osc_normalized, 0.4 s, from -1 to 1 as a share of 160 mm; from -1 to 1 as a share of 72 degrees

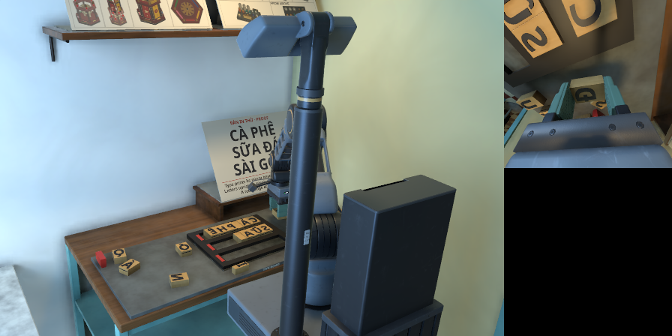R 499 -187 74, 0 -1 -100, 99 -14 0, 49. Base. Camera -711 695 790, 79 -50 -35, -52 -85 4

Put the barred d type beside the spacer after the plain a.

[-0.092, 0.465, 0.063, -0.001, -0.016, 0.059, 0.16, 0.000, 0.000, 0.000]
